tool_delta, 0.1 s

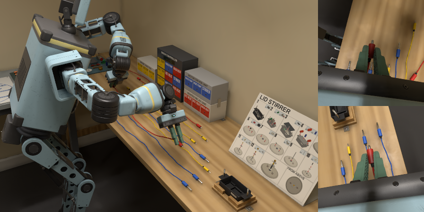R 86 833 1269, 30 79 -53, -88 1 -48, 12. L -249 833 1830, -33 80 51, 85 0 53, 12. Base. Camera 970, 0 47 88, 100 0 0

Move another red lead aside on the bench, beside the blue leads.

R485502522500500501488 L486498522501500498488 B500500500
